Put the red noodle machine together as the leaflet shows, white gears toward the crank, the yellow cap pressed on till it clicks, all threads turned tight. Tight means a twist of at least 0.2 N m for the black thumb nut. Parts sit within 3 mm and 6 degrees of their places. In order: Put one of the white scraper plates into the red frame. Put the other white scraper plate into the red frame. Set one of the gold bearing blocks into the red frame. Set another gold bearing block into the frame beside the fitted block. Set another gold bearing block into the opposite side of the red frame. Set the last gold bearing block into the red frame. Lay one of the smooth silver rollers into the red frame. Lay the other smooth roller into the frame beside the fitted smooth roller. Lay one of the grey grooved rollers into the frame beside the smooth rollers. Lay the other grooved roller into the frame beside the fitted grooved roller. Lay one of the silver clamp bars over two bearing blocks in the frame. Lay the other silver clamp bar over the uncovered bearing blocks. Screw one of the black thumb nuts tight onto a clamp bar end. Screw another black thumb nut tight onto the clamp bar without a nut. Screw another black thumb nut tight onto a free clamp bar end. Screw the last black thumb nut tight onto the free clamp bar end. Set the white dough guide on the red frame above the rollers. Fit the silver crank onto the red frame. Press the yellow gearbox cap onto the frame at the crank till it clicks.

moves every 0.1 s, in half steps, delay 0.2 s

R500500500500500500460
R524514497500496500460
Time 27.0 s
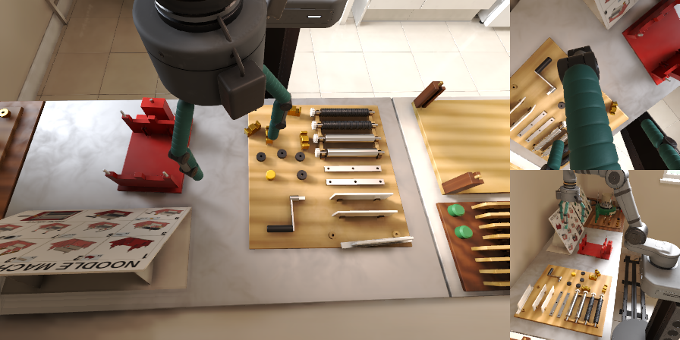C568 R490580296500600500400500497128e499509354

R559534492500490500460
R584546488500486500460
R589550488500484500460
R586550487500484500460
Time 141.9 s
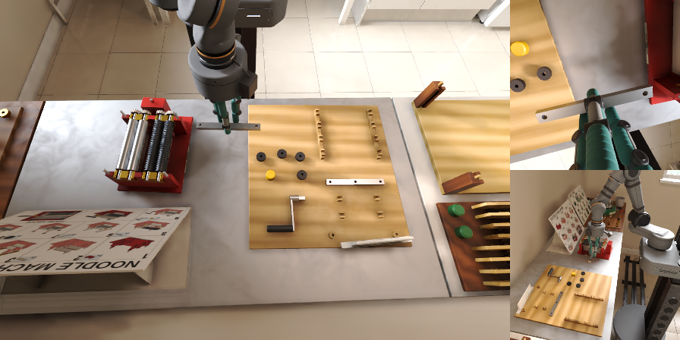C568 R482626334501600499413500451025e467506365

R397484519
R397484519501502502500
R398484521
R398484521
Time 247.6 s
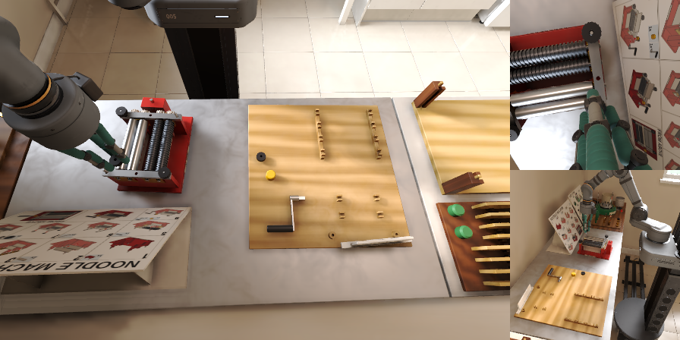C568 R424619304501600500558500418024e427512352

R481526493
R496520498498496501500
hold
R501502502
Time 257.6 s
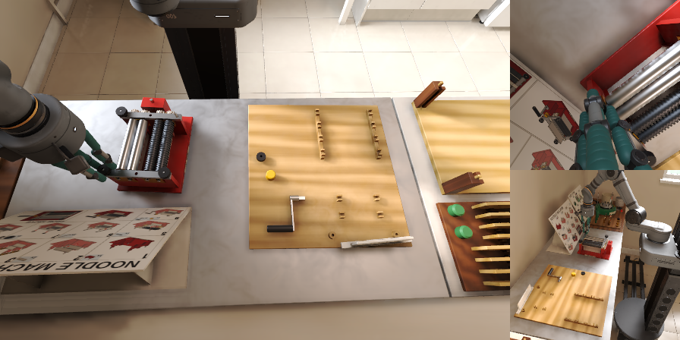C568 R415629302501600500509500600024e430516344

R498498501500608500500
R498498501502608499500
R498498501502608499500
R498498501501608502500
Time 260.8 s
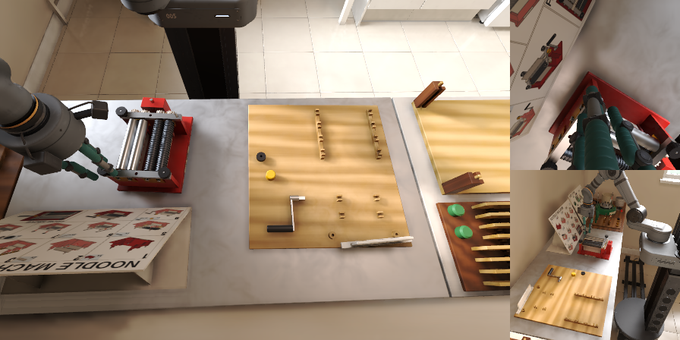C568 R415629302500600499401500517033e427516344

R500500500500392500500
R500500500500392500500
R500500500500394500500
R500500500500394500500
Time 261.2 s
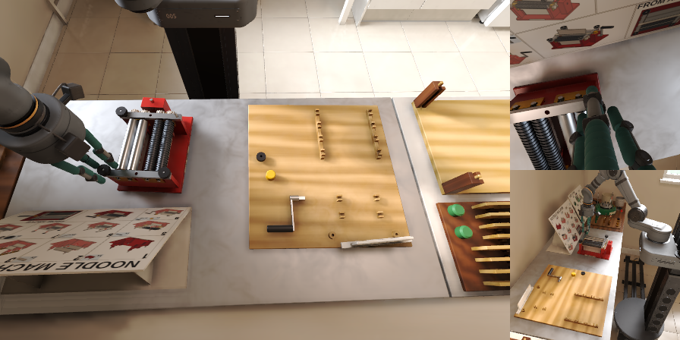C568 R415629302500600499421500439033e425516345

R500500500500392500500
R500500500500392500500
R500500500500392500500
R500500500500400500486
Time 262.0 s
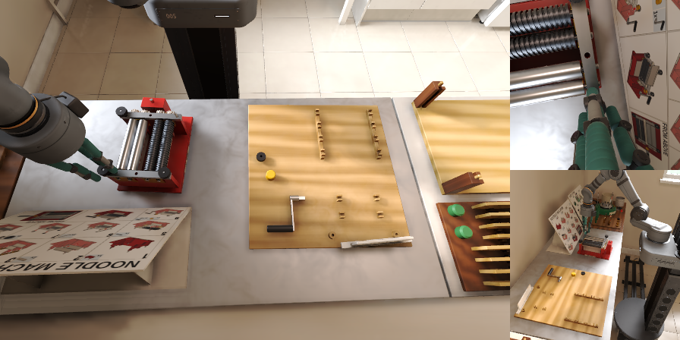C568 R415629302500600500555500416026e422517346

R498500501500548500500
R498500501500588500500
R498500501500604500500
R497500499500606500500
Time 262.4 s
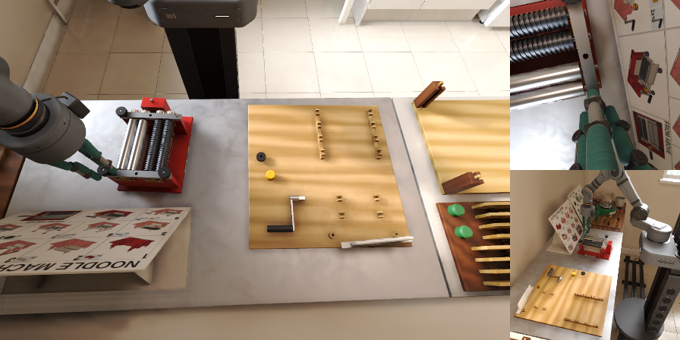C568 R415629302500600500542500409024e422517346

R497500499500608500500
R497500499500608500500
R497500499501608497500
R497500499499608498500
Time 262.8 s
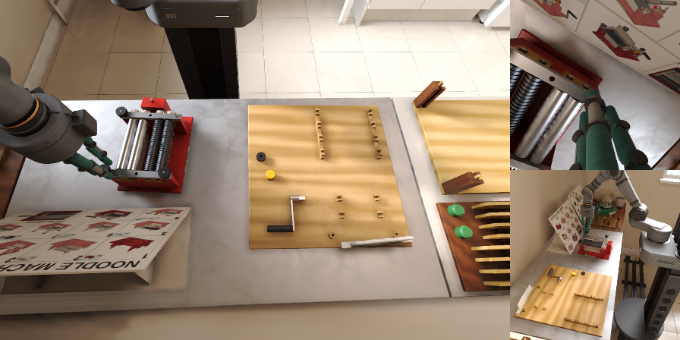C568 R415629302500600499464500407024e424516345

R497500499500608500500e503500501
R499500498500608500500
R497498499500608500500
R497498499500608500500
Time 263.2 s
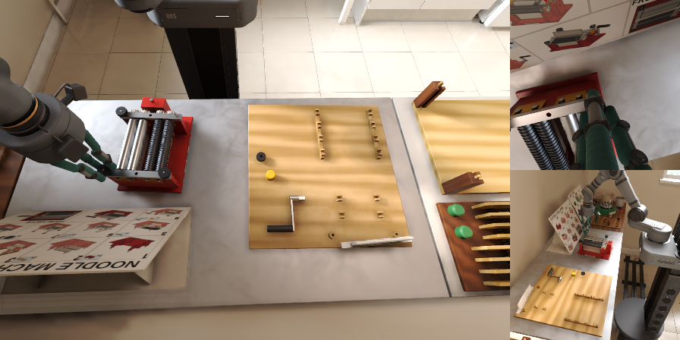C568 R415629302501600499407500463024e425516345

R497498499500606500500
R497498499500606500500
R497498499500608500500
R497498499500608500500
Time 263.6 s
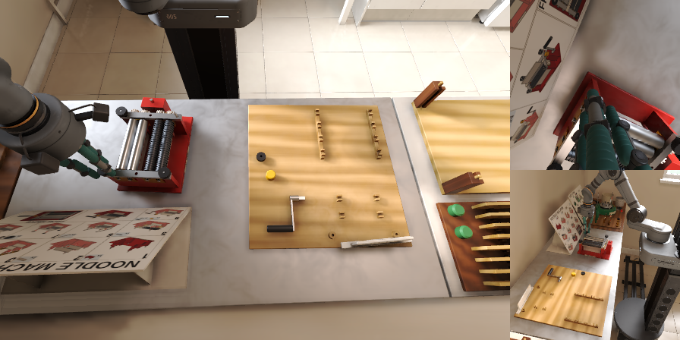C568 R415629302500600499410501543024e427516345

R497498499500608500500
R497498499500608500500
R497498499500608500500
R498498501500608500500
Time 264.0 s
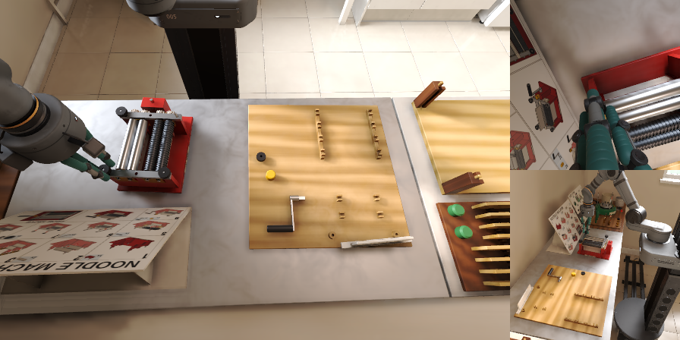C568 R415629302500600499470501595024e429516344

R498498501500608500500
R498498501500608500500
R498498501500608500500
R498498501502608499500
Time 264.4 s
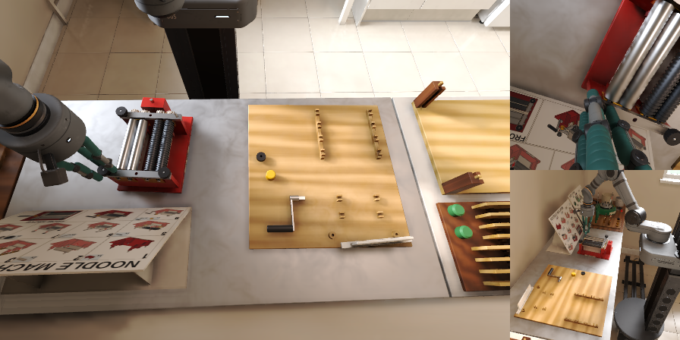C568 R415629302500600499540500592024e431517344

R498498501502608499500
R498498501500608500500
R498498501500608500500
R498498501500600500500
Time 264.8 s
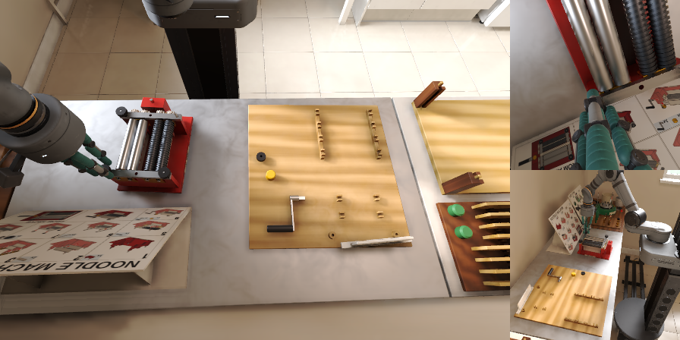C568 R415629302501600500597499524024e433518343

R498498501500560500500
R498498501502520499500
hold
hold
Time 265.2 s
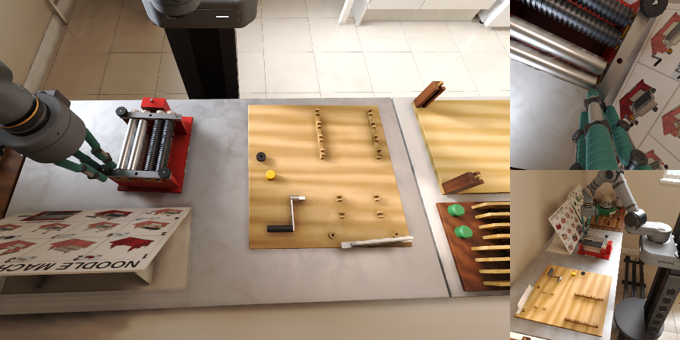C568 R415629302501600499591499458024e435519344

R498498501501500502510
R498498501501492502509
R500498500498454501500
R502500499500414500500
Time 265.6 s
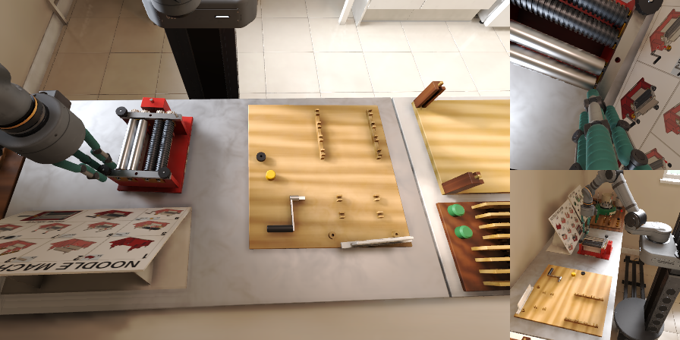C568 R415629302501600500590499456025e435519343

R502502499500394500500
R500502500500392500500
R500500500500392500500
R500498500500392500500
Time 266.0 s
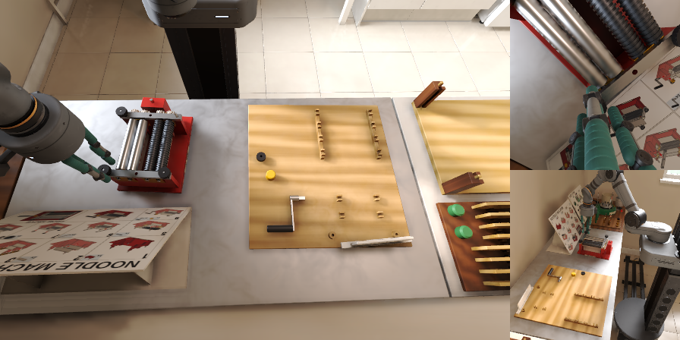C568 R415629302500600500600500509034e434518343

R500500500499392498500
R500500500499392498500
R500500500498394501500
R500500500498394501500
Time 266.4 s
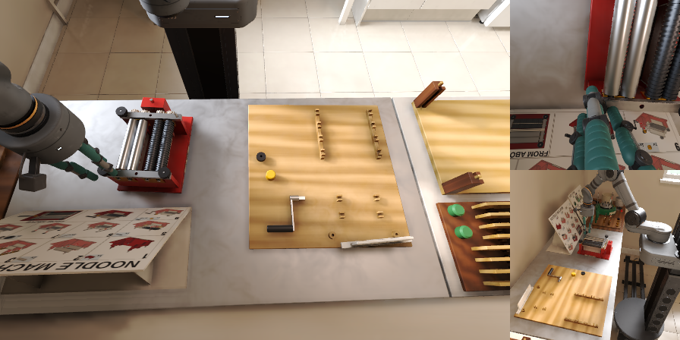C568 R415629302500600500561500579033e432517343

R500500500500392500500e480496503
R500500500500392500500
R498500501500394500500
R500500500500394500500
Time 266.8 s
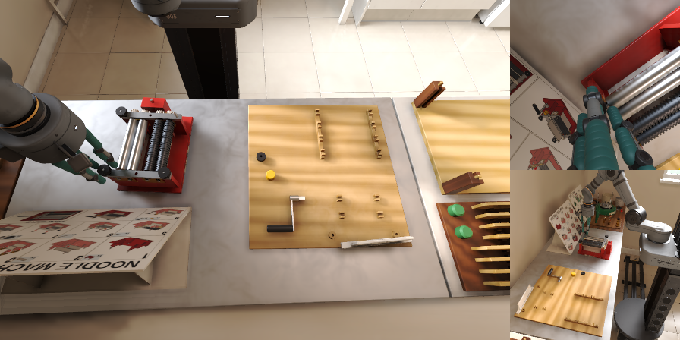C568 R415629302500600499484501599033e430516344

R502500499500392500500
R500500500499392498500
R500500500500394500500
R500500500500392500500
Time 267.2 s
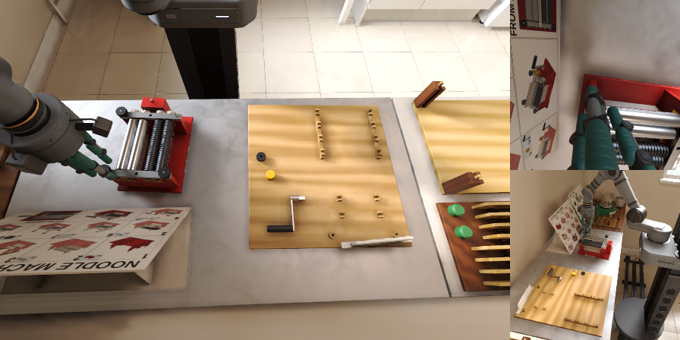C568 R415629302500600499417500556033e427516344

R502500499500392500500
R500500500500392500500
R498500501500392500500
R498500501500394500500
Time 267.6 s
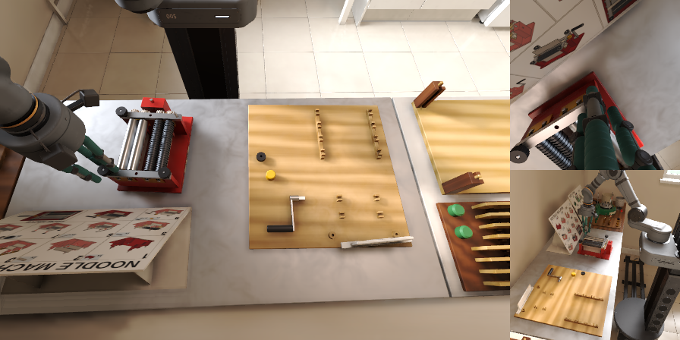C568 R415629302500600499403500477033e425516345

R500500500500394500500
R502500499500392500500
R500500500500392500500
R500500500500392500500
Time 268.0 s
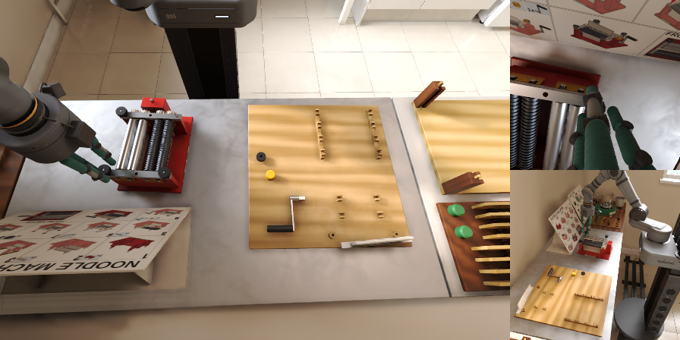C568 R415629302500600499450500414033e423517346

R500500500500392500500
R500500500500400500487
R500500500500438500500
R500500500
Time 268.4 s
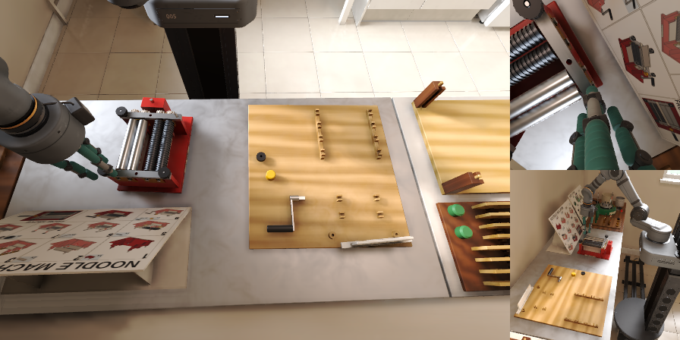C568 R415629302500600500530500404033e422517346

hold
R498500501500510500500
R498500501500548500495
R498500501500588500500
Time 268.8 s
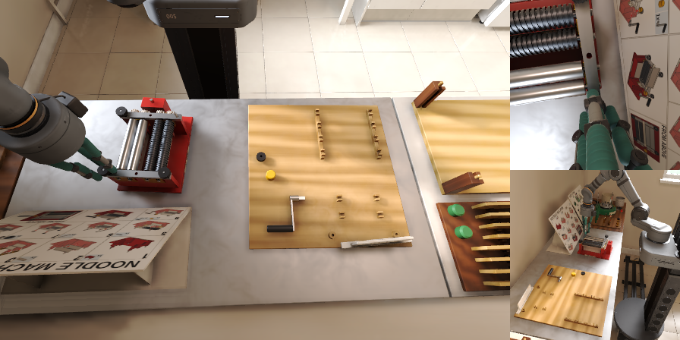C568 R415629302500600500555500416024e422518347

R498500501500604500500
R498500501500606500500
R497500499500608500500
R497500499500608500500
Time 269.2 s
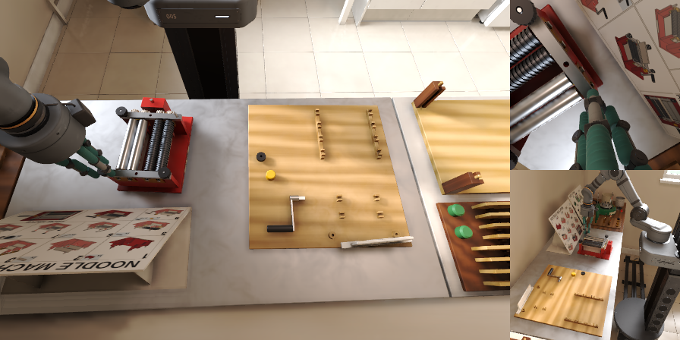C568 R415629302501600500503500400024e422517346

R497500499500608500500
R497500499502608499500
R497500499502608499500
R497500499500606500500
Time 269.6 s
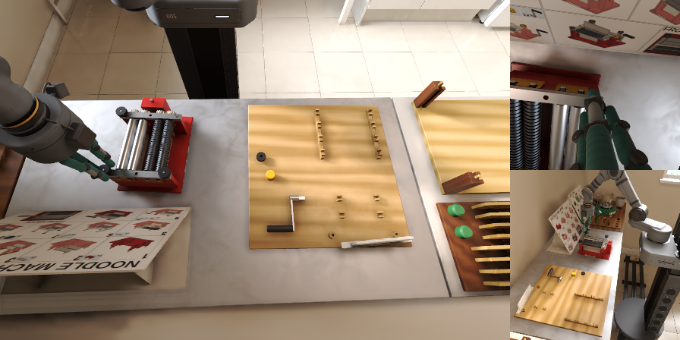C568 R415629302500600499429500430024e424516346

R498500501500608500500
R497500499500608500500
R497498499500608500500
R497498499500608500500
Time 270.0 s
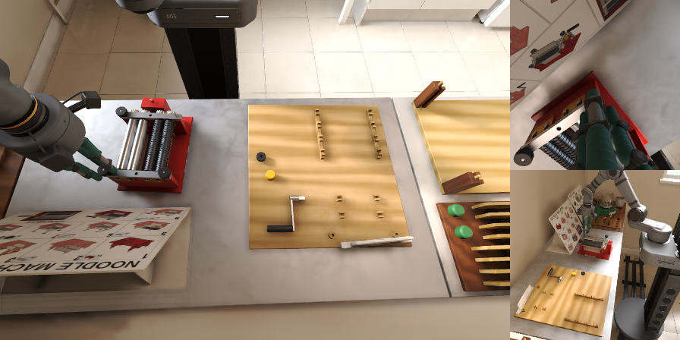C568 R415629302501600500400501504024e426516345

R497498499500608500500
R497498499500608500500
R497498499500608500500
R497498499500608500500
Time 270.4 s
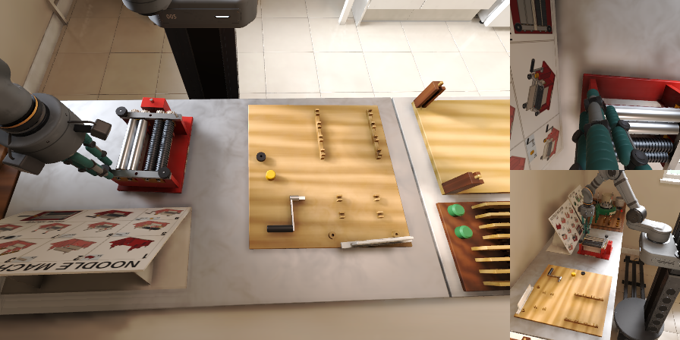C568 R415629302501600499435501576024e428516344

R497498499500608500500
R497498499500608500500
R497498499500608500500
R497498499502608499500
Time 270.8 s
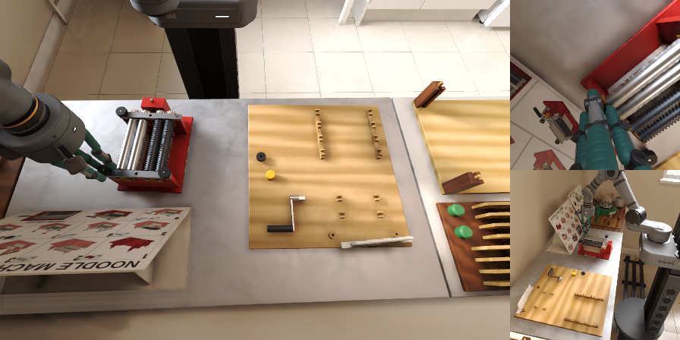C568 R415629302501600499511501599024e430516344

R498498501502608499500
R498498501501608502500
R498498501501606502500
R498498501500606500500
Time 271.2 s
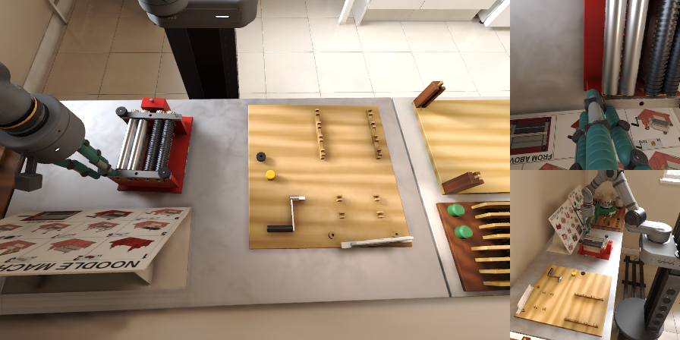C568 R415629302501600499581499559024e432517343

R498498501502608499500
R498498501502600499500
R498498501500562500500
R498498501501522502500
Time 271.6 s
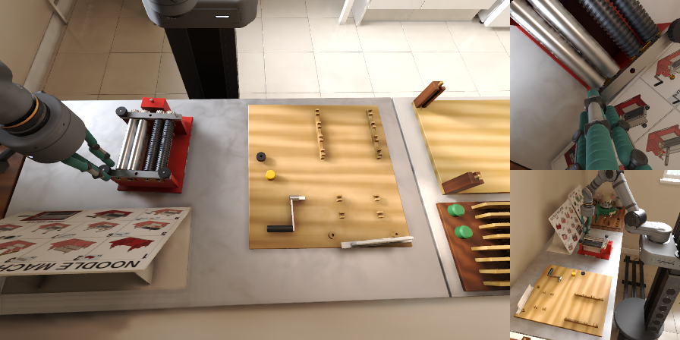C568 R415629302501600499598499482024e434518343

hold
hold
R498498501500500500510
R498498501500492500509
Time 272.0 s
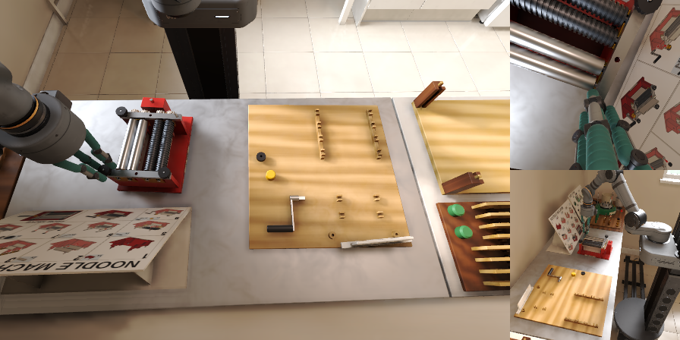C568 R415629302500600500589500455024e435519343

R500500500500456500500
R502502499500418500500
R502500499500400500500
R500500500500398500500
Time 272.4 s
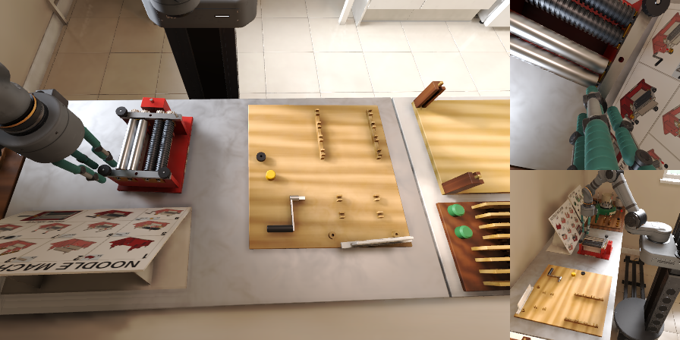C568 R415629302500600500595500468033e435519343

R500500500498398501500
R500500500498398501500
R500500500500400500500
R500500500500400500500
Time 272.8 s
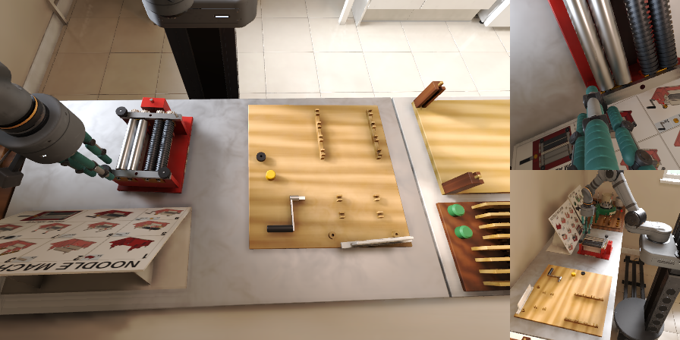C568 R415629302500600499590500543033e433518343

R500500500500398500500
R500500500500398500500
R500500500500398500500
R500500500500398500500
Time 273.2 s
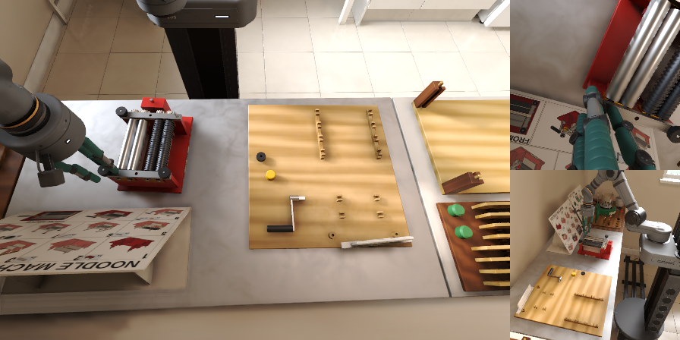C568 R415629302500600499535501594033e432517344

R500500500500398500500e482498504
R500500500500398500500
R498500501499400498500
R502500499499400498500
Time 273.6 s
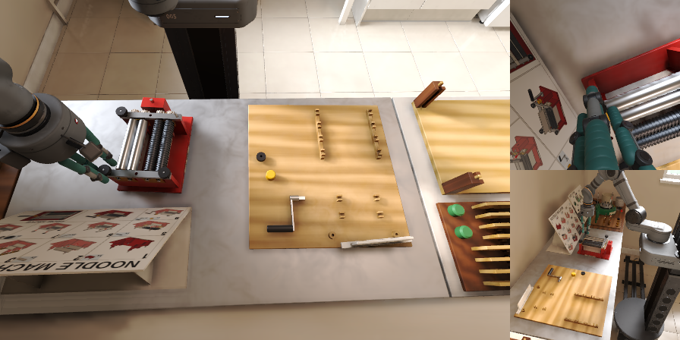C568 R415629302500600499459500591033e429516344

R502500499500398500500
R500500500500398500500
R498500501500398500500
R500500500500406500483
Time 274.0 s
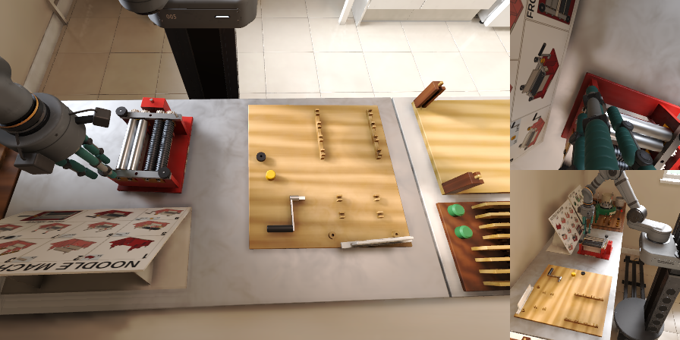C568 R415629302500600499407501537033e427516345

R500500500500442500500
R500500500
hold
R499500498500510500500
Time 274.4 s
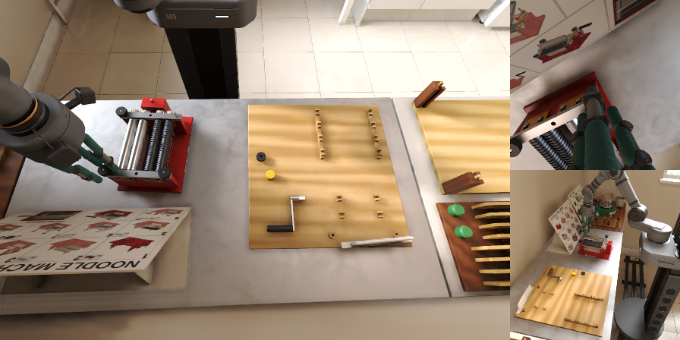C568 R415629302500600499403500474030e425516345

R497498499500546500500
R497498499500586500500
R498498501500604500500
R500498500500606500500
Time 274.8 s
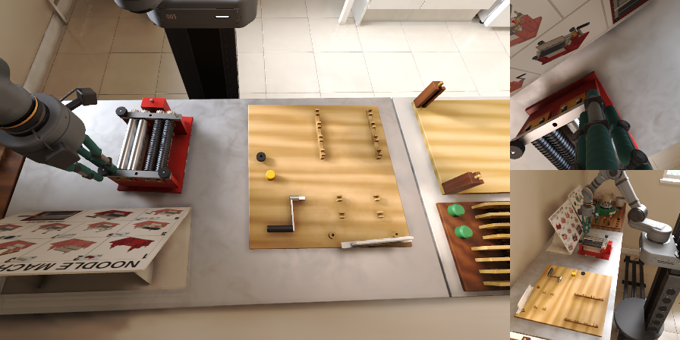C568 R415629302501600499401501487024e425516345

R498498501500606500500
R497498499500606500500
R497498499500606500500
R497498499500606500500
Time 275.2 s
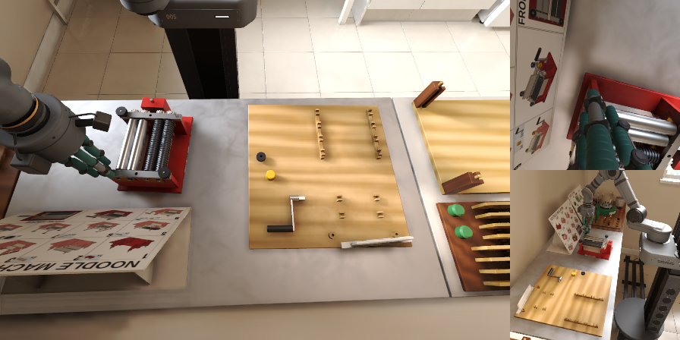C568 R415629302500600499422501562024e427516345

R498498501500606500500
R498498501500606500500
R498498501500606500500
R498498501502608499500
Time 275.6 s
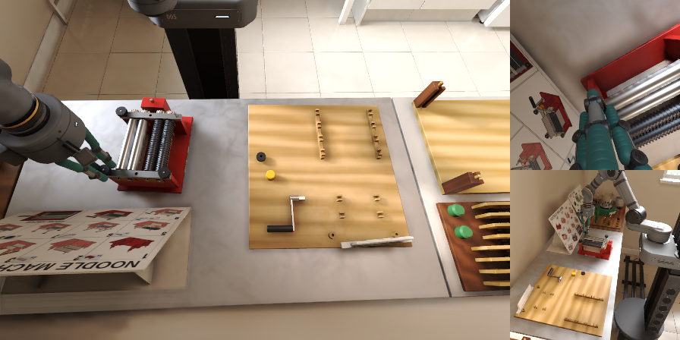C568 R415629302500600499491501600024e430516344

R497498499502606499500
R498498501500606500500
R498498501501606502500
R498498501501600502500
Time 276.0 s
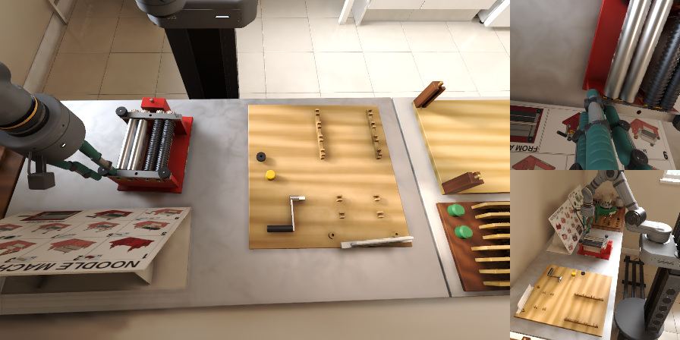C568 R415629302501600500566500575024e431517343

R498500501500564500500
hold
R498500501500508500500
hold
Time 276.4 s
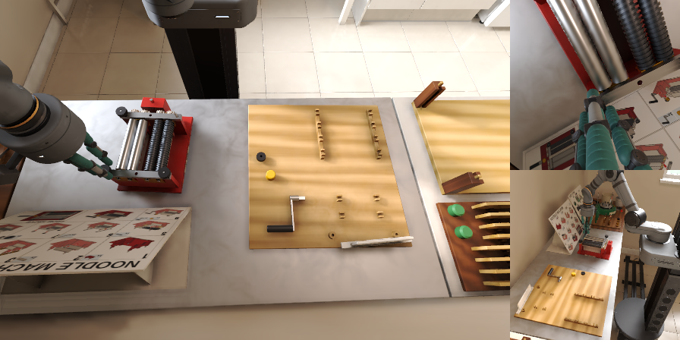C568 R415629302500600499598500521024e434518343

hold
R498500501500518500500
R498500501500532500500
R498500501500526500500
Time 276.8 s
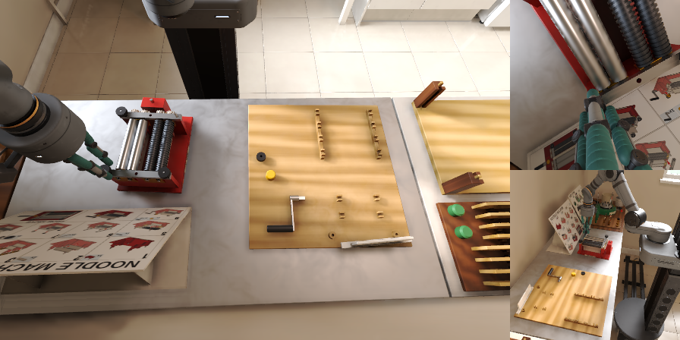C568 R415629302500600499598500518024e434518344

hold
hold
R498500501502536499500
R498500501502564499500
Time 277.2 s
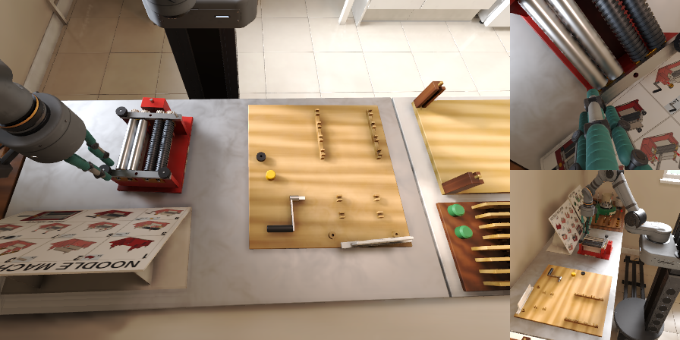C568 R415629302500600499600500504025e434518344

R497500499500546500500
R498500501501516502500
hold
R498500501500500500490
